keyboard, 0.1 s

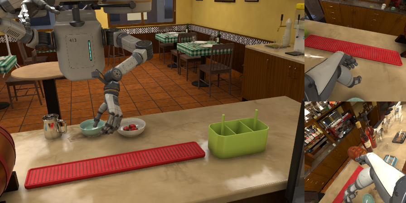R -408 60 1062, 67 48 -57, -71 19 -68, 96, tips 15 -12 123, 21 106 124, 4 106 125, -13 107 122, -28 104 102. L -220 474 960, -56 78 -27, -66 -22 72, 35, tips 15 -21 124, 21 -72 126, 3 -71 126, -13 -72 121, -28 -73 110. Camera 559, -1 36 93, 100 3 0

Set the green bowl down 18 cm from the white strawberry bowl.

L> a3 r5 w9 e4 x1
